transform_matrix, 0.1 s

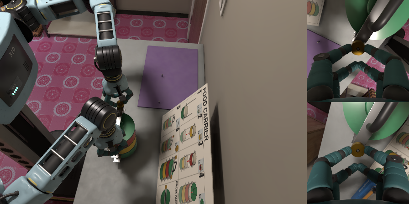R 459 -174 199, 0 0 -100, 89 46 0, 19, tips 18 -18 130, 19 18 130, -19 5 126, -19 -6 126. L 444 19 198, 0 0 -100, -88 -48 0, 19, tips 19 18 129, 19 -18 131, -19 -4 125, -19 6 126. Base. Camera 617 -453 916, -5 55 -83, 100 9 0
right matrix: -0.465 0.885 0.005 0.459 0.886 0.465 0.001 -0.174 -0.001 0.005 -1.000 0.199; gripper: 0.019; thumb: 0.018 -0.018 0.130; index: 0.019 0.018 0.130; middle: -0.019 0.005 0.126; ring: -0.019 -0.006 0.126
left matrix: 0.482 -0.876 -0.002 0.444 -0.876 -0.482 0.005 0.019 -0.005 0.000 -1.000 0.198; gripper: 0.019; thumb: 0.019 0.018 0.129; index: 0.019 -0.018 0.131; middle: -0.019 -0.004 0.125; ring: -0.019 0.006 0.126
base: 0.000 0.000 0.000

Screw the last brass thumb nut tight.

right matrix: 0.112 0.994 0.004 0.449 0.994 -0.112 -0.001 -0.175 0.000 0.004 -1.000 0.199; gripper: 0.004; thumb: 0.019 0.001 0.123; index: 0.019 -0.010 0.117; middle: -0.019 -0.009 0.119; ring: -0.019 0.008 0.119
left matrix: -0.102 -0.995 -0.002 0.454 -0.995 0.102 -0.003 0.021 0.004 0.002 -1.000 0.198; gripper: 0.004; thumb: 0.019 -0.002 0.122; index: 0.019 0.015 0.114; middle: -0.019 0.011 0.116; ring: -0.019 -0.011 0.117
